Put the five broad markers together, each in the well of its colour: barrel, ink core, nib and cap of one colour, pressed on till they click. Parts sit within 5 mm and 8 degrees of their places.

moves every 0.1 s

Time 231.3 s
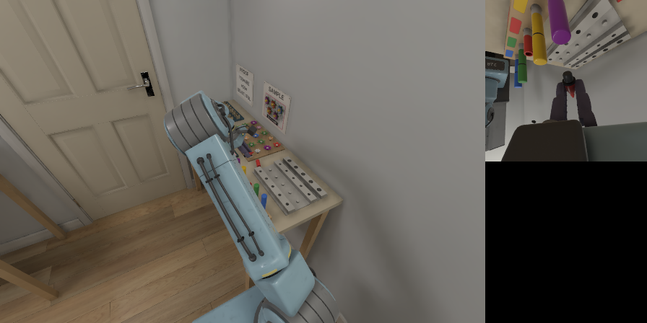C541 R507623400563576487521499598012e479548335

R507487474494489471500
R506489475495489471500e464512475
R505493476496489471500e462516474
R504496476498489471500
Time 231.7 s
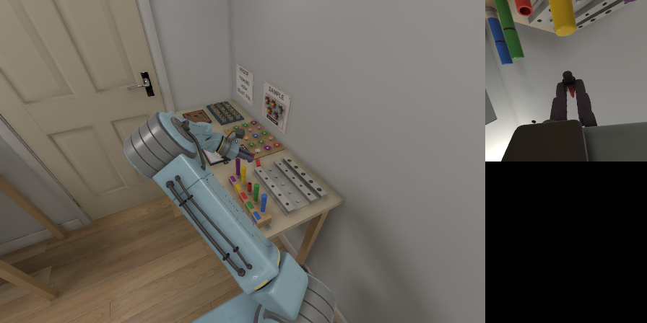C541 R510618390590543496505499600012e464552324

R504502477499490473500
R503508479500490475500
R503515482500492479500
R502521486501494483500
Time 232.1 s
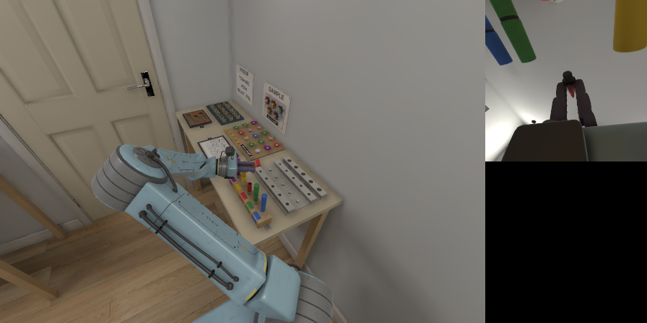C541 R511622381599510508492500600012e450564316

R501526491501496488500
R500529494500497493500
R500523497500498497500
R500516499
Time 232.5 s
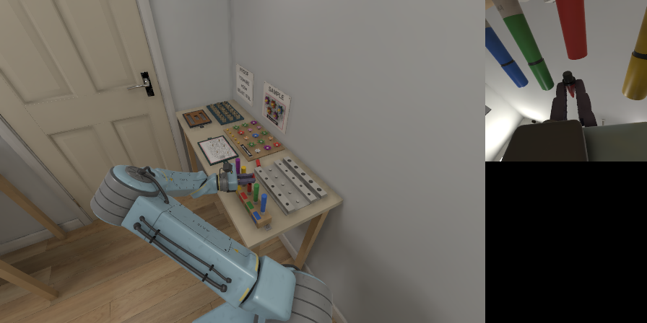C541 R512633379599500512488500599012e443576316

R500510500500500500500
R500506500
hold
hold
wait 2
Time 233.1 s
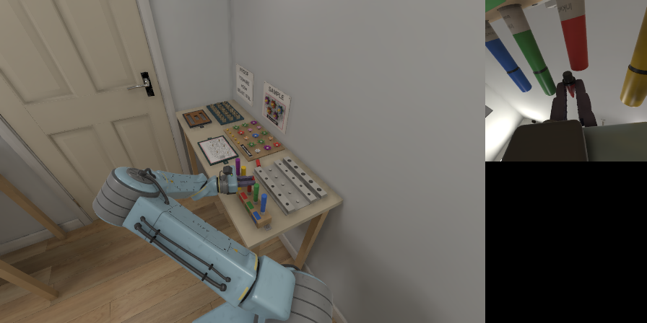C541 R512635379599500512488500599012e442578317

hold
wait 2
R495502505
R491504510
R492505509
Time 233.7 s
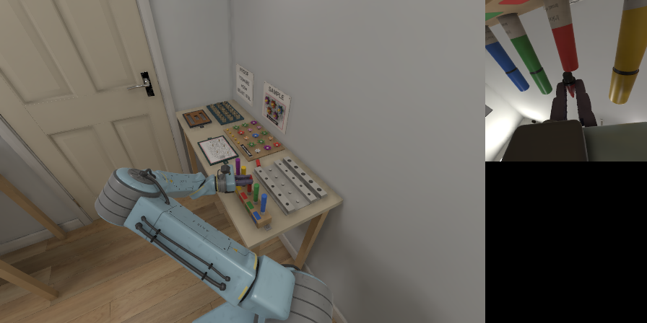C541 R509636381599500512488500599012e442580318

R496504505
R498504502
R499504501
R500504500
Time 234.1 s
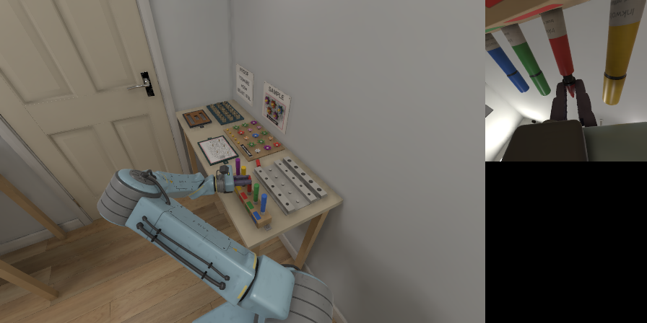C541 R508638382599500512488500599012e442581319

R501504500
R500505500
R500507500
R500508500
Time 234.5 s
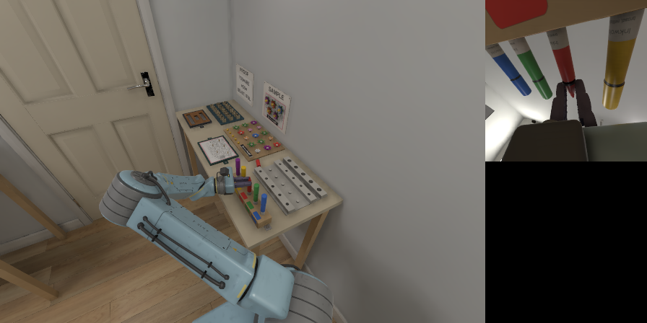C541 R509640382599500512488500599012e441583320

R500508500
R500509500
R499511500
hold
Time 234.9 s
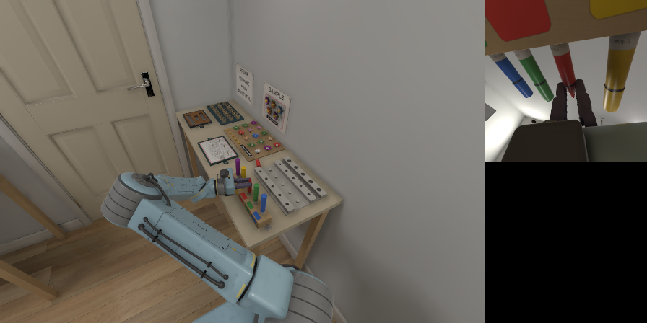C541 R509641383599498512488499599013e441585321

hold
R499504501
R499498501
R499494500
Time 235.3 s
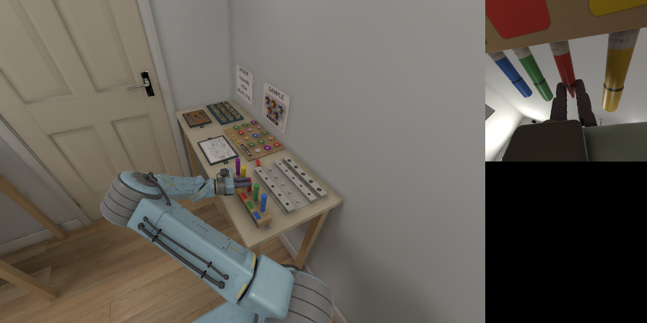C541 R509641382599500512488500599012e441584320

R499491500
hold
R500498500
hold
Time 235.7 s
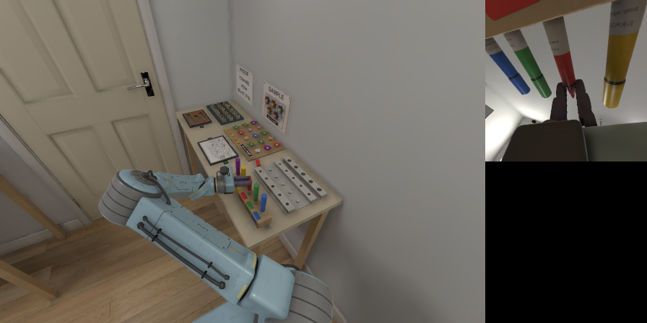C541 R509639382599500512488500599012e442582319

hold
hold
R499504500
R499508500
R500507500
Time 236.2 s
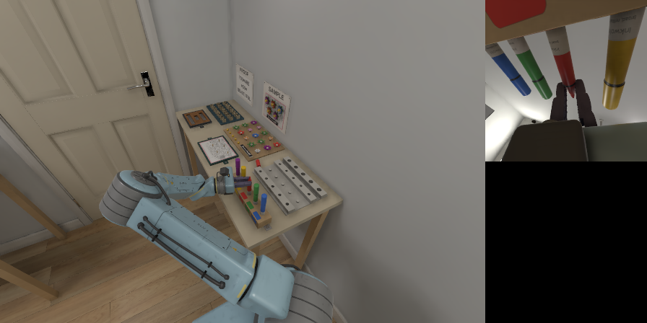C541 R509640382599500512488500599012e441584320

R500504500500500500510
R499502500500500500508
R499501500
hold
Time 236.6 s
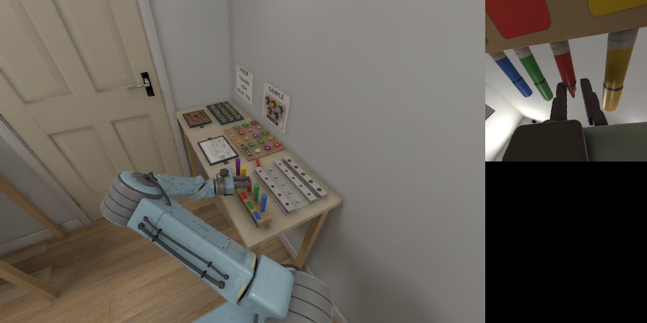C541 R508641382599499512488500599021e441584320

R499500500
R495494498
R491487497
R491479497500500501500
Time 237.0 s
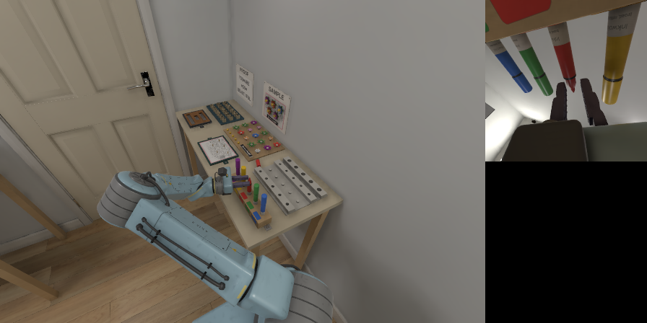C541 R506639382599500512488500599021e441582318

R492474499500501502508
R495470502500503504500
R497469505500506506500
R500473508499509510500
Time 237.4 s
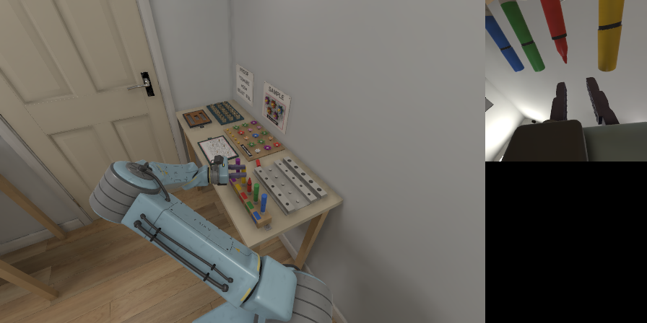C541 R504626382600506508492500600029e445572316

R501480511499511514500
R503488515501515517500
R503495518502518521500
R504503520503518523500
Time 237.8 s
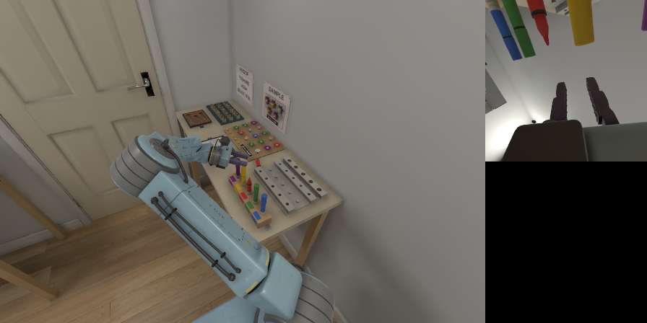C541 R504620388594530487514500599029e456563325

R505508521505519523500
R505513521507519523500
R504515522509519523500e529500530
R504517523511520522500
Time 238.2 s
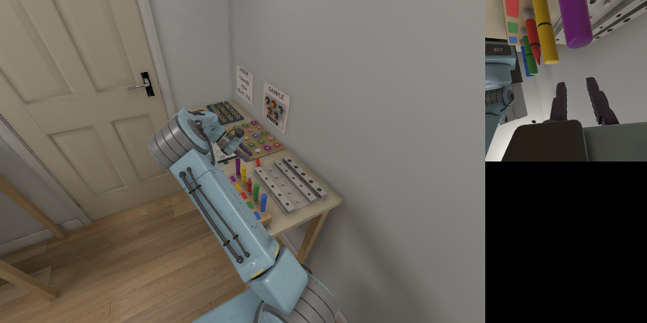C541 R506625398572562468541500591029e469561339

R504520523512520521500
R505521523513519520500
R504521524515520519500
R504522526517520518500
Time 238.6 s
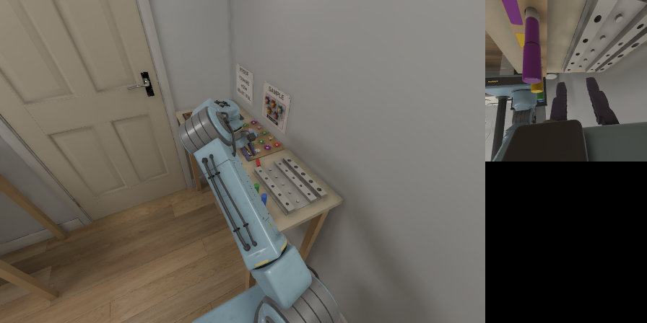C541 R508634408539586466566500575029e481562349

R504522526518519517500
R505521527519520516500e516499509
R505521527520520514500
R506522527521519512500
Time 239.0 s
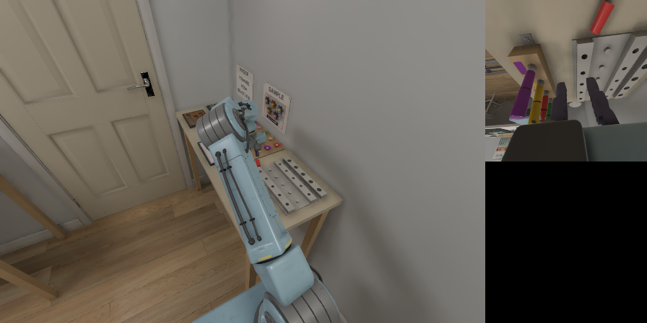C541 R510643420509598484585500552029e489562354

R506522527522519511500
R507521528523520509500
R507520527523519507500
R507519523520516505500
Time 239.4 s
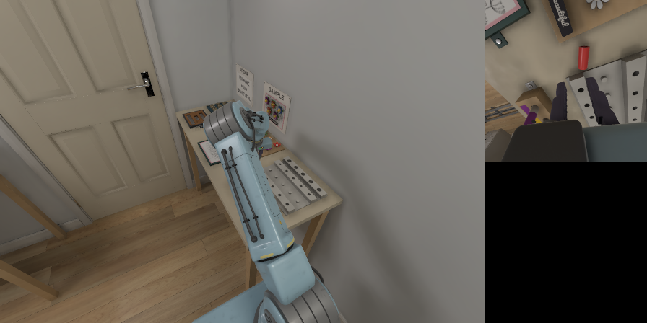C541 R512652432495599517597500526029e492562356

R506517518516513503500
R503513512511509501500e496506502
R501509507507506500500
R500506503504503500500
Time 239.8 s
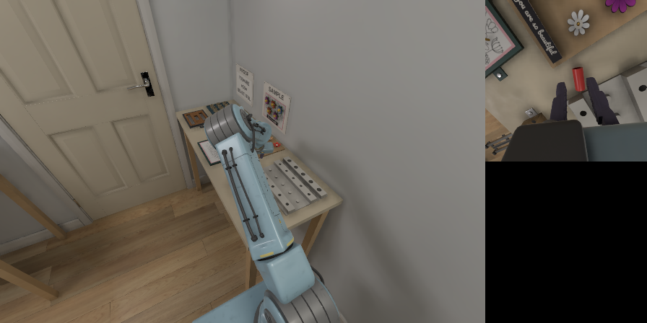C541 R514657438496594534599500511029e492564357

R501504501
hold
R500501500500500500500
hold
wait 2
